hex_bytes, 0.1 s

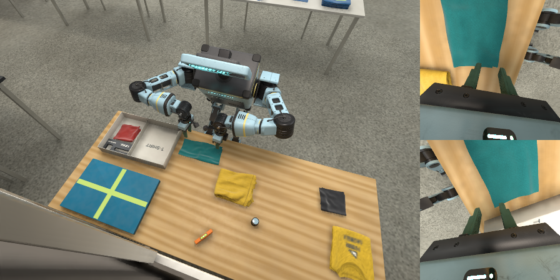R -160 1070 741, 0 100 -7, -43 -6 -90, 40. L 35 1071 656, -3 100 -5, 42 6 90, 39. Base. Camera 1136, -2 84 54, 100 2 0

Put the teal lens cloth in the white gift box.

8438077CF8388088EBA1C81D75F7DC7D88218CAA52800800800
